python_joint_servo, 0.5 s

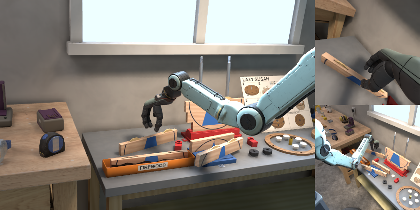R joints -8 31 76 -5 -70 8, 776 101 96, 0 0 -100, 100 0 0, 34, tips 19 30 148, 31 83 150, 8 84 149, -13 48 79. Torso joints 598. Base. Camera -282 992 638, 72 -62 -31, -64 -77 6
arm.servo_j([-0.141, 0.539, 1.324, -0.089, -1.224, 0.144])
arm.gripper.move(0.034)
arm.move_thumb(0.019, 0.030, 0.148)
arm.move_index(0.031, 0.083, 0.150)
arm.move_middle(0.008, 0.084, 0.149)
arm.move_ring(-0.013, 0.048, 0.079)
torso.move(0.598)
base.move(0.000, 0.000, 0.000)

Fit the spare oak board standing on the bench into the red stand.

arm.servo_j([-0.159, 0.531, 1.239, -0.104, -1.133, 0.172])
arm.move_thumb(0.019, 0.029, 0.148)
arm.move_index(0.031, 0.082, 0.150)
arm.move_middle(0.008, 0.082, 0.149)
arm.move_ring(-0.013, 0.048, 0.080)
